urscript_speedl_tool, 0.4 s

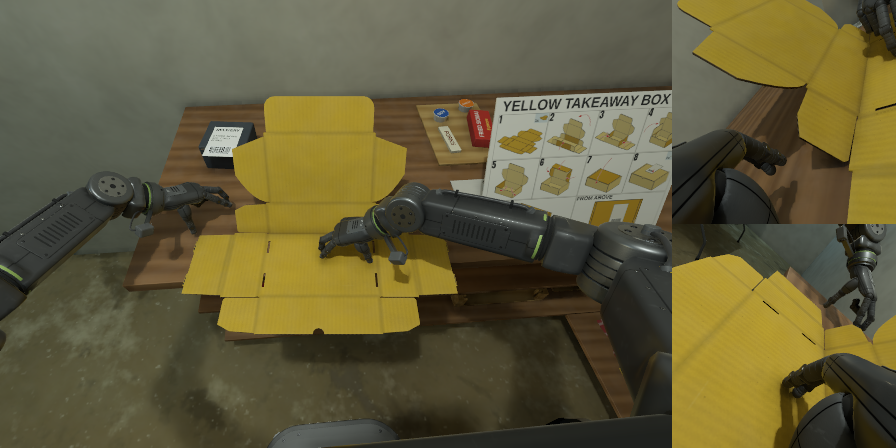R 22 587 353, -4 100 2, -98 -4 17, 81, tips 12 -12 103, 20 89 104, 5 90 105, -8 34 56, -18 33 50. L -285 565 445, 24 97 10, -72 24 -65, 81, tips 13 9 104, 20 -88 105, 5 -88 105, -8 -33 56, -17 -32 51. Base. Head -5 53. Camera 1419, 0 80 60, 100 0 0

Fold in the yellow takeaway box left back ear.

speedl(in_tool([-0.001, -0.001, 0.001, 0.00, 0.00, 0.00]), a=5) # right
rq_move(22) # right
set_thumb([0.000, 0.000, -0.002]) # right
set_index([0.000, 0.000, 0.000]) # right
set_middle([0.000, 0.000, 0.000]) # right
set_ring([0.000, 0.000, 0.000]) # right
set_little([0.000, 0.000, 0.000]) # right
speedl(in_tool([0.113, -0.008, -0.011, 0.05, 0.01, 0.40]), a=5) # left
rq_move(0) # left
set_thumb([0.000, 0.000, 0.000]) # left
set_index([0.000, 0.000, 0.000]) # left
set_middle([0.000, 0.000, 0.000]) # left
set_ring([0.000, 0.000, 0.000]) # left
set_little([0.000, 0.000, 0.000]) # left
set_base([0.000, 0.000, 0.000])
set_head([0.00, 0.00])
